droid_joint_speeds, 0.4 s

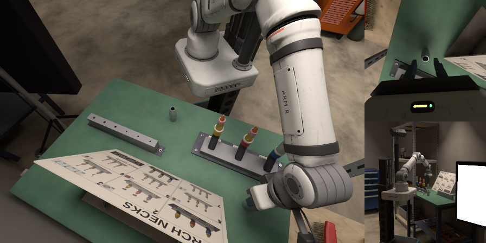R joints -82 51 70 0 59 0, 158 664 105, 0 -1 -100, 99 -14 0, 44. Torso joints 515. Base. Camera 384 658 609, -18 -51 -84, -95 32 1

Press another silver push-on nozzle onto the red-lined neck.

[0.00, 0.08, 0.01, 0.00, -0.09, 0.00, 0.60, 0.000, 0.000, 0.000, 0.000]
